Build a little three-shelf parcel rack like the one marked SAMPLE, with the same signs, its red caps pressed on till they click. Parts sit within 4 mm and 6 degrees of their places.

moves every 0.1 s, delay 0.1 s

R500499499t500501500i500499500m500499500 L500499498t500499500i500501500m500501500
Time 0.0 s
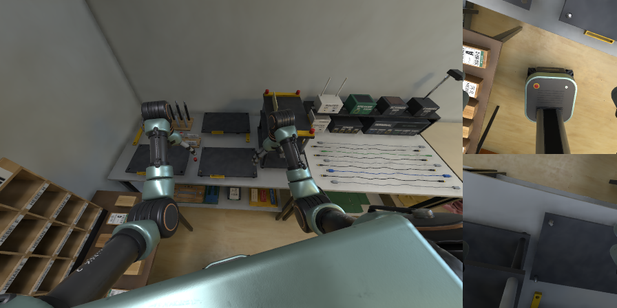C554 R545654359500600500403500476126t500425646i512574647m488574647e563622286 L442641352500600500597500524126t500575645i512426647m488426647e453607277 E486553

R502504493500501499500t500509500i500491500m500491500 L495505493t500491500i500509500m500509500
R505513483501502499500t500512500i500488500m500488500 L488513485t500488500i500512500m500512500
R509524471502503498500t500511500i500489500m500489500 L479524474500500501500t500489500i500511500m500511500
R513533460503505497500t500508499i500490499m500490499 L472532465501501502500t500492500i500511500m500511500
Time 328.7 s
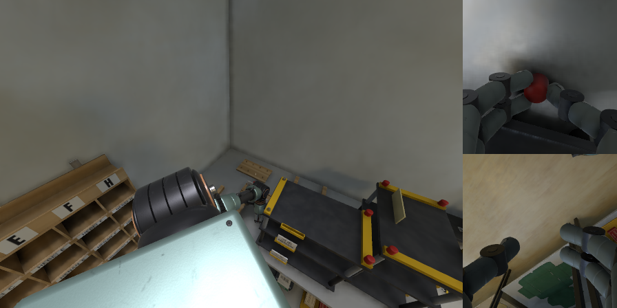C541 R574686179515598491478512597036t500473645i512526647m488526647e498620142 L541718367508599491529506595009t500512644i512486646m488486646e484625323 E565540

Lt500481491i500517493m500518493
Lt500482492i500515494m500516493
Lt500484493i500514495m500515494
L500497499t500486494i500512496m500513495
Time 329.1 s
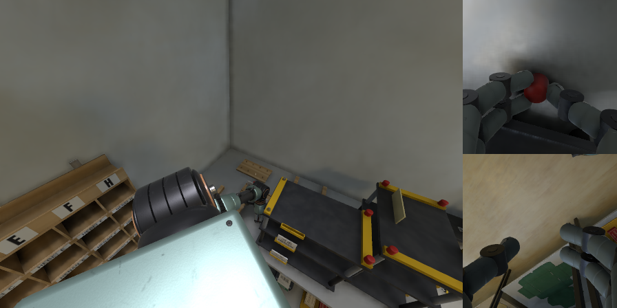C541 R574686179515599491478512597036t500473645i512526647m488526647e498620142 L541718367508599491529506595010t500513644i512486646m488486646e484625323 E565540

L500487499t500487494i500511496m500512495
L498475500t500488495i500510496m500511496
L493463502499499501500t500489496i500509497m500510497
L488456504499498502500t500490496i500508497m500509497
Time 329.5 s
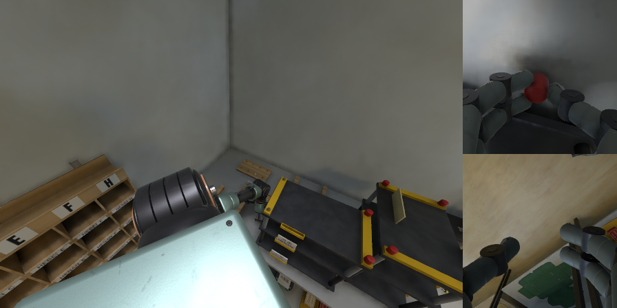C541 R573686179515599491477512597036t500473645i512526647m488526647e498620142 L540711367508599491529506595011t500514645i512486646m488486646e477624325 E565540

L483450506499497503500t500490496
L479445507498497504500t500491496i500506497m500507497
L481442504498497505500t500492497i500506498
L485440501498496505500t500493497i500505498m500506497
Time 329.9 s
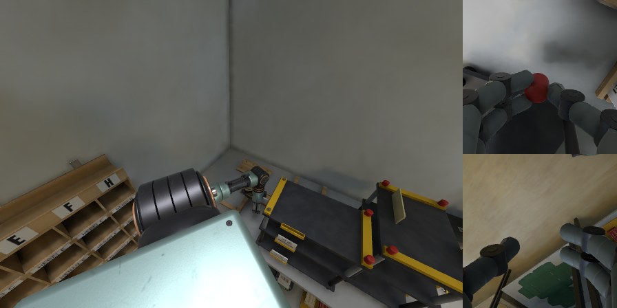C541 R574686179515599491478512597036t500473645i512526647m488526647e499620142 L533689370504599490525509596011t500514645i512486646m488485646e465616334 E565540

L489441497499496506500t500492497i500506498
L492439493500496506500i500507498m500507498
L496439489500496505500t500490496i500508497m500509497
L499440485501496504500t500489496
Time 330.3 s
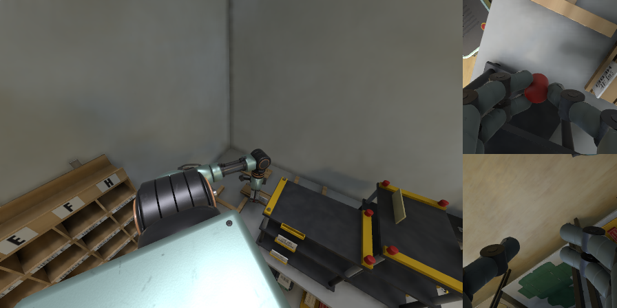C541 R574686179515598491478512597036t500473645i512526647m488526647e498620142 L529664368496599490518511598011t500514645i512486646m488485646e458603344 E565540

L503443480501496503500
L506445475502496501500t500490496
L509449467502496498500
L512458459502496495500t500492497i500507498m500507498
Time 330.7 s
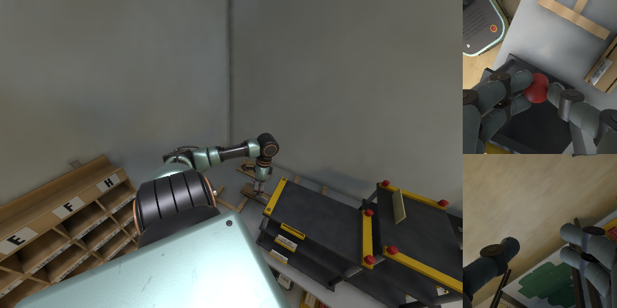C541 R574686179515598491478512597036t500473645i512526647m488526647e498620142 L531641359494600493512508599011t500514645i512486646m488485646e456592351 E565540

L513471453501495492500i500506498
L513484451500494490500
L509496461499495492500t500493497i500506498m500506498
L506502472499496494500t500494497i500505498
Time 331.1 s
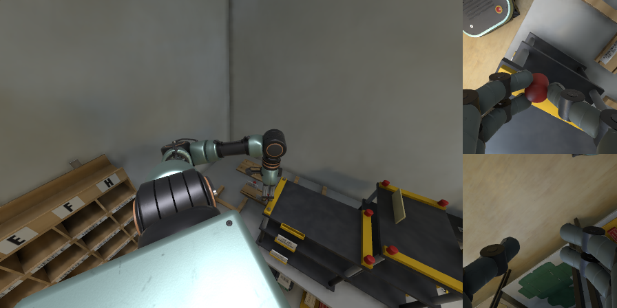C540 R574686179515598491478512597036t500473645i512526647m488526647e498620142 L536631341506600494506505600011t500514645i512486646m488485646e456592351 E565540

L503503486499498497500t500494498
hold
L500500499t500492497i500506498m500507498
hold
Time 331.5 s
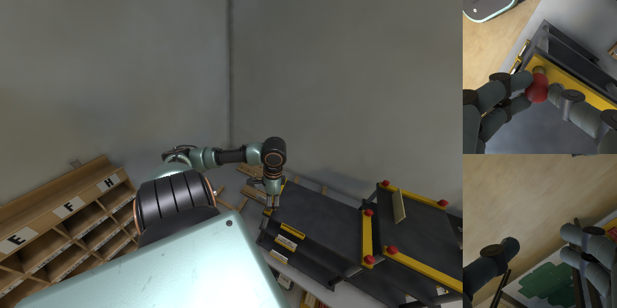C541 R574686179515598491478512597036t500473645i512526647m488526647e498620142 L538632336510599494504506600012t500515645i512486646m488485646e456594350 E565540

L500500499499500499500i500505498m500506498
L499503499498500499500t500493497
L498507500496500498500m500505498
L498508500
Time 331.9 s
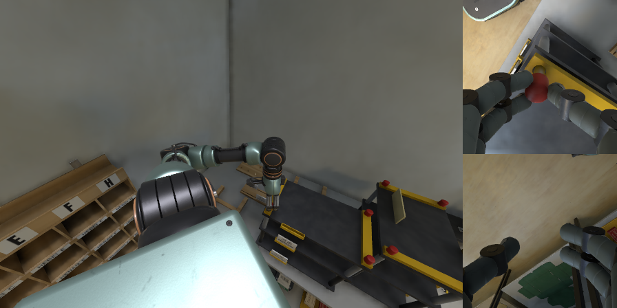C540 R574686179515599491478512597036t500473645i512526647m488526647e498620142 L537633336511599492504508600012t500514645i512486646m488485646e453589352 E565540

L499508500t500490496i500507498m500508497
L500507498t500478489i500517493m500518492
L500506498t500466478i500527486m500528485
L500503499t500464475i500530484m500531483
